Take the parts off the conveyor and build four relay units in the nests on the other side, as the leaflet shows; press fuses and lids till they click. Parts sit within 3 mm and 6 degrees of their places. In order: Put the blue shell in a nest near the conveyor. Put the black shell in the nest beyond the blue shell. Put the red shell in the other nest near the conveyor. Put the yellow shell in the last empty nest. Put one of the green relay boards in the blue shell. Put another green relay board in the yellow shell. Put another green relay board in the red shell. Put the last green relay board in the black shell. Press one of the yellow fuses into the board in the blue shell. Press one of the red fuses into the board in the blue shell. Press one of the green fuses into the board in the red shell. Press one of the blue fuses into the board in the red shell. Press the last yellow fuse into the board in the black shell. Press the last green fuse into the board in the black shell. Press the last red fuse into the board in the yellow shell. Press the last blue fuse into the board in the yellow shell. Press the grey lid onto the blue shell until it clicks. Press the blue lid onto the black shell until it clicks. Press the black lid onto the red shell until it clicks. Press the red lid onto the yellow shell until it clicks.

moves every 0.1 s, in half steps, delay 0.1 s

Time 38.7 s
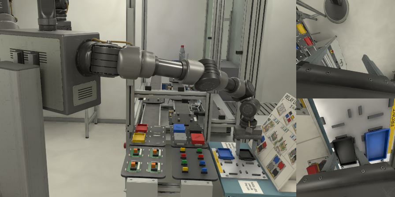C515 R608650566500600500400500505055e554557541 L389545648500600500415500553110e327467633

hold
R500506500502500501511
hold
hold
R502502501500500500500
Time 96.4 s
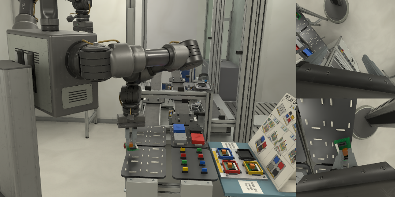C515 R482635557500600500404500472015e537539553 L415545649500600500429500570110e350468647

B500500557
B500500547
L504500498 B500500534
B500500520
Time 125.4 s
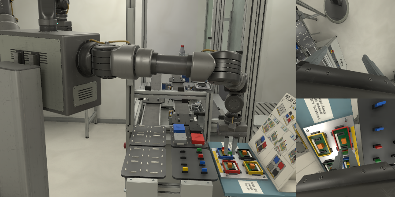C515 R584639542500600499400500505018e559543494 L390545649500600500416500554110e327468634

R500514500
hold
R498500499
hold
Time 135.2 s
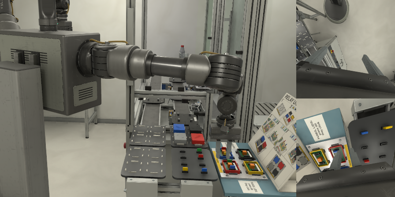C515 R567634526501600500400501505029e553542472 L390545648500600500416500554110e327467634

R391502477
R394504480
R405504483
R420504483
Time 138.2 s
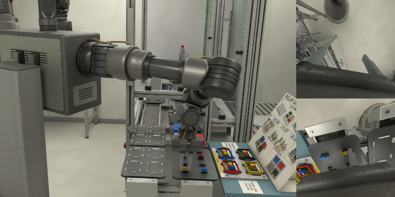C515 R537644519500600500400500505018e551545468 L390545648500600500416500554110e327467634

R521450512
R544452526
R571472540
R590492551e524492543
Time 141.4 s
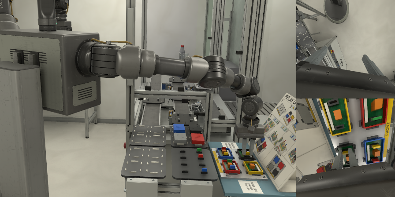C515 R608646559501600500400501504018e557552531 L390545648500600500416500554110e327467634

hold
R503518500
hold
hold
R501510498
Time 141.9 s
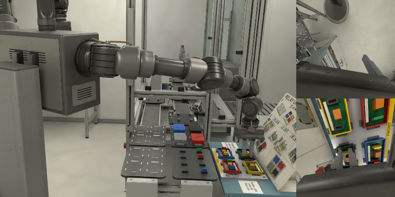C515 R608647559500600500400500504018e557554533 L389545648500600500416500554110e327467634

R501504498500500500510
R500504500500500500508
hold
R498502499
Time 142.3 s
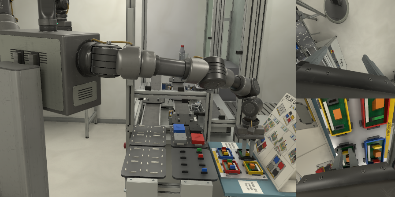C515 R608647559500600500400500504026e557553531 L390545648500600500416500554110e327468634

R498500499
R500490500
R500474500
R490448500
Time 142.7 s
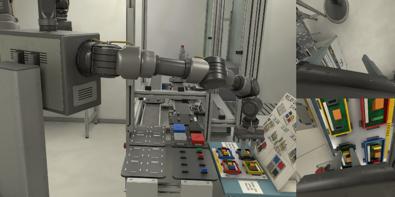C515 R608646559500600500400500504026e558552531 L390545649500600500416500554110e327467634

R470432501
R437446504499500502500
R406474507499500502503
R389492509e505486434
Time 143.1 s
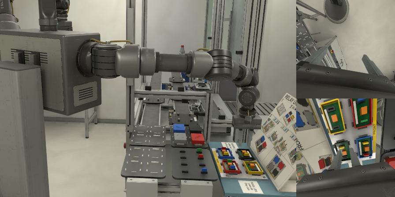C515 R601635560500600500400500504026e560543520 L390545648500600500416500554110e327467634

R385498511e500488450
R386502512500502503500
R389502512
R398504507
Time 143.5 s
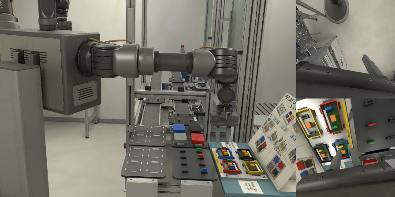C515 R575634562501600500400501505029e561541508 L390545648500600500416500554110e327467634

R414506507
R435516506
R456526505
R480526502
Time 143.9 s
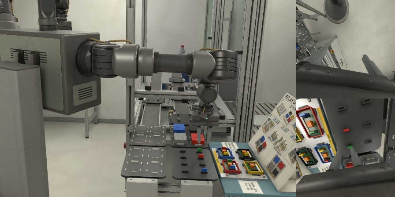C515 R559635563500600500400500505029e561543508 L390545648500600500416500554110e327467634

R493520499
R500510500
hold
hold
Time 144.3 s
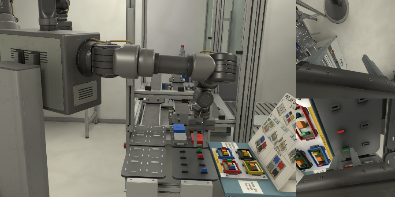C515 R557640563500600500400500505029e561545509 L390545648500600500416500554110e327467634

hold
R500508500
R500518500
R500524500
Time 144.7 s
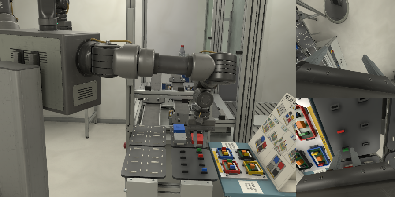C515 R557640563500600500400500505029e561545509 L390545648500600500416500554110e327467634

R500522500501500498500
R500514500
hold
hold
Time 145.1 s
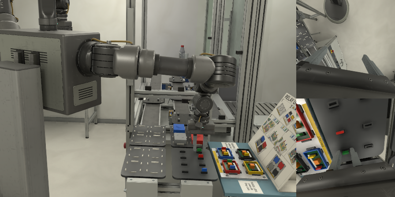C515 R557645564500600500400500505029e560548510 L390545648500600500416500554110e327467634

R498498499500500500471
hold
hold
hold
hold
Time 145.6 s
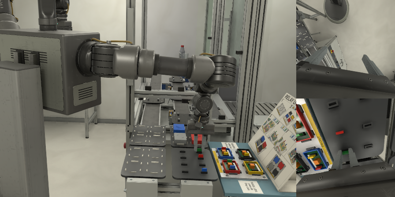C515 R557644563500600500400500505018e560547510 L390545648500600500416500554110e327467634

R500500500
R500498500
R500490500
R502478501
R512460502e503474497
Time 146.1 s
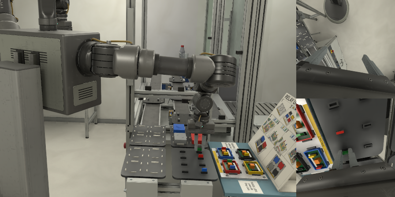C515 R557643563500600500400500505018e560547509 L390545649500600500416500554110e327467634

R526448503
R556458508
R582480514
R600494518
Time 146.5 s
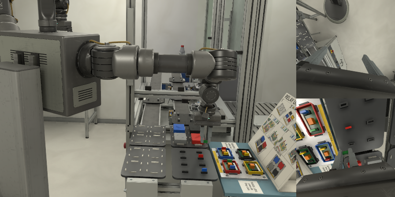C515 R568634565500600500400500505018e561542510 L390545648500600500416500554110e327468633

R604500519
R602502517
R598500516
R595500514498498499500
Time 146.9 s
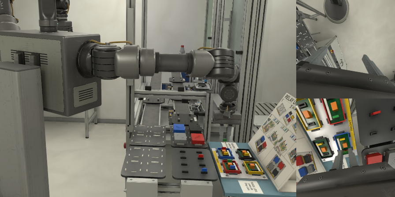C515 R590634569499600500400499505018e560543521 L390545649500600500416500554110e327468633

R589502514
R577514514
R561524511e466536604
R539532506e468542580
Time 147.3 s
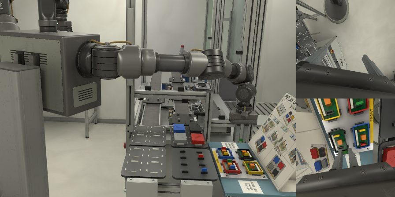C515 R604636571499600500400499505018e557546537 L390545648500600500416500554110e327468633

R520532504e474542546
R506530499e485534518
R501518498e494518508
Re498510506
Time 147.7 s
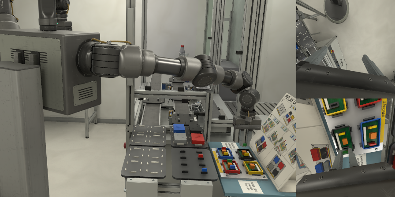C515 R608642572500600499400500504018e551554549 L390545649500600500416500554110e327467634

hold
hold
hold
R498506499
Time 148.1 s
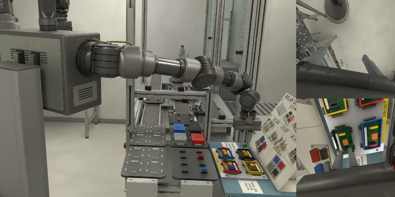C515 R608642572500600499400500504018e551555549 L390545649500600500416500554110e327467634

R498514499
R498516499
R500512500
R502514501
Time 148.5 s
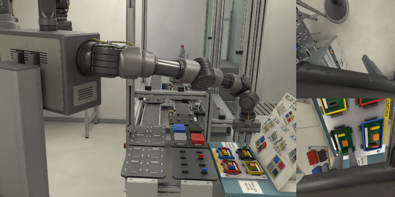C515 R608645572500600499400500504018e550557550 L390545648500600500416500554110e327467634

R503518500
R503522500
R503526500
R503526500500500500500
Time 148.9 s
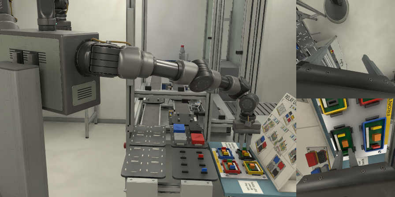C515 R608646572500600500400500505018e549560550 L389545648500600500416500554110e327467634

hold
hold
hold
R503512500
R501506498500500500510
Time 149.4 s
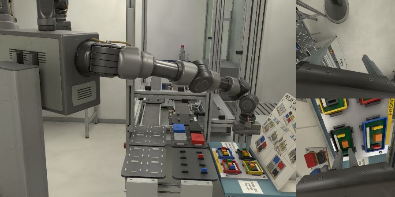C515 R608647572500600500400500505018e549560551 L389545648500600500416500554110e327467634

R501504498500500500508
hold
hold
R498500499
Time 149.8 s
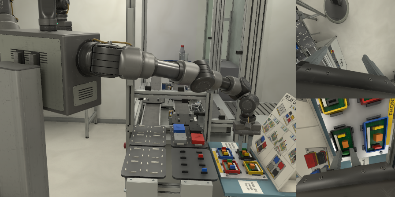C515 R608647572500600500400500505026e550560550 L390545648500600500416500554110e327467634

R497490500
R498476499
R495454496
R484440492499500502500
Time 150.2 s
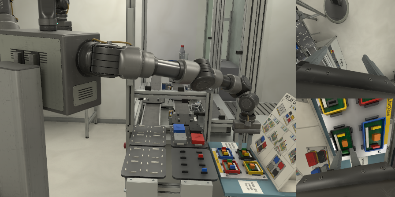C515 R608644572500600500400500505026e552554547 L390545649500600500416500554110e327467634

R466452485
R451472478e532470389
R445482475500500500503
R435488469
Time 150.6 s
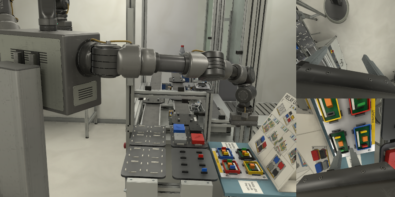C515 R602636569500600499400500505026e558547532 L390545649500600500416500554110e327467634

R417496465502500501500e512480398
R402500458e505482397
R395502454e499492411
R398502454e498498428
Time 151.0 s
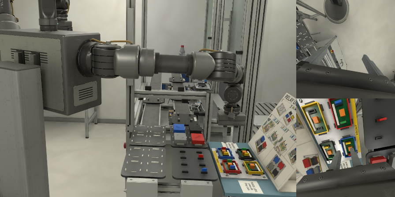C515 R586634562501600500400501505029e561544511 L390545649500600500416500554110e327467634

R402504455
R411506460
R422508466
R439514473
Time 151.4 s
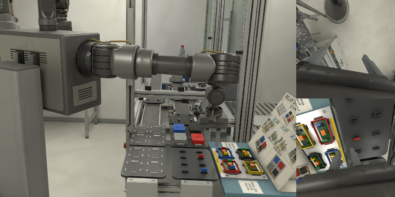C515 R566634553501600500400501505029e560544497 L390545648500600500416500554110e327467634

R460524482
R476526491
R490522497
R498514499
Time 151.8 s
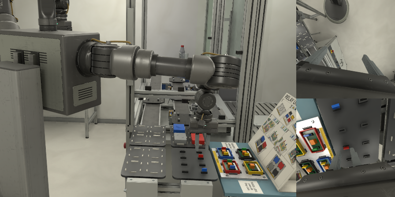C515 R556638549500600500400500505029e559545493 L390545648500600500416500554110e327467634

hold
hold
hold
hold
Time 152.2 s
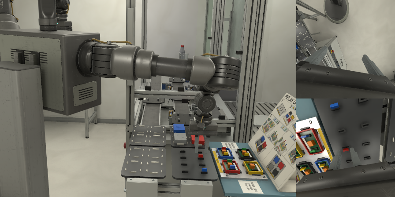C515 R556640548500600500400500505029e559546493 L390545648500600500416500554110e327467634

R500510500
R500520500
R498524499
R500522500
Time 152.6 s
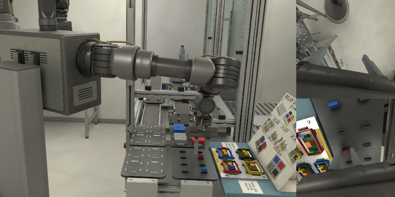C515 R556642548500600500400500505029e559547494 L390545648500600500416500554110e327467634

hold
R498504499
hold
R500500500500500500471
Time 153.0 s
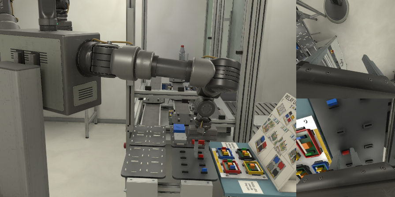C515 R556645548500600500400500505029e559548495 L390545648500600500416500554110e327467634

hold
hold
hold
R500492500
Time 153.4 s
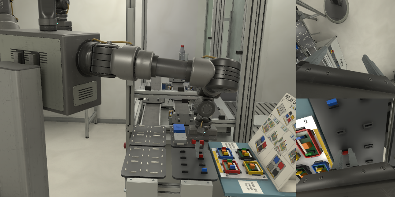C515 R556645548500600500400500505018e559548495 L390545648500600500416500554110e327467634

R500480500
R510464498
R528448495
R557452490
